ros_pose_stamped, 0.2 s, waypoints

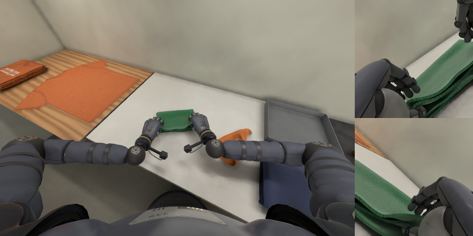R 506 -77 43, 58 17 -80, 77 21 60, 23, tips 15 28 124, 20 66 125, 4 66 125, -12 66 121, -27 67 109. L 481 89 38, 58 -17 -80, -77 20 -60, 23, tips 15 -28 124, 21 -66 125, 4 -65 125, -13 -66 122, -28 -68 109. Base. Head 0 52. Camera 126 0 568, 62 0 -78, 0 -100 0
right_pose: {position: {x: 0.5058, y: -0.0771, z: 0.0429}, orientation: {x: 0.575, y: 0.754, z: 0.255, w: 0.188}}
right_gripper: {position: 0.0232}
right_thumb: {thumb_x: 0.0148, thumb_y: 0.0279, thumb_z: 0.1243}
right_index: {index_x: 0.0203, index_y: 0.0661, index_z: 0.1254}
right_middle: {middle_x: 0.0040, middle_y: 0.0662, middle_z: 0.1254}
right_ring: {ring_x: -0.0123, ring_y: 0.0656, ring_z: 0.1214}
right_little: {little_x: -0.0272, little_y: 0.0666, little_z: 0.1088}
left_pose: {position: {x: 0.4811, y: 0.0892, z: 0.0378}, orientation: {x: -0.577, y: 0.753, z: -0.255, w: 0.188}}
left_gripper: {position: 0.0228}
left_thumb: {thumb_x: 0.0147, thumb_y: -0.0277, thumb_z: 0.1242}
left_index: {index_x: 0.0207, index_y: -0.0656, index_z: 0.1251}
left_middle: {middle_x: 0.0038, middle_y: -0.0654, middle_z: 0.1252}
left_ring: {ring_x: -0.0126, ring_y: -0.0658, ring_z: 0.1216}
left_little: {little_x: -0.0276, little_y: -0.0675, little_z: 0.1093}
base: {forward: 0.0000, left: 0.0000, turn_left: 0.000}
head: {pan: 0.000, tilt: 0.901}

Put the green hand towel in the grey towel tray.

right_pose: {position: {x: 0.4966, y: -0.0773, z: 0.0442}, orientation: {x: 0.575, y: 0.754, z: 0.255, w: 0.188}}
right_gripper: {position: 0.0257}
right_thumb: {thumb_x: 0.0149, thumb_y: 0.0270, thumb_z: 0.1242}
right_index: {index_x: 0.0210, index_y: 0.0673, index_z: 0.1257}
right_middle: {middle_x: 0.0041, middle_y: 0.0666, middle_z: 0.1254}
right_ring: {ring_x: -0.0122, ring_y: 0.0679, ring_z: 0.1214}
right_little: {little_x: -0.0276, little_y: 0.0696, little_z: 0.1093}
left_pose: {position: {x: 0.4720, y: 0.0894, z: 0.0390}, orientation: {x: -0.577, y: 0.753, z: -0.255, w: 0.188}}
left_gripper: {position: 0.0261}
left_thumb: {thumb_x: 0.0146, thumb_y: -0.0259, thumb_z: 0.1247}
left_index: {index_x: 0.0208, index_y: -0.0676, index_z: 0.1253}
left_middle: {middle_x: 0.0038, middle_y: -0.0673, middle_z: 0.1254}
left_ring: {ring_x: -0.0126, ring_y: -0.0683, ring_z: 0.1216}
left_little: {little_x: -0.0273, little_y: -0.0696, little_z: 0.1093}
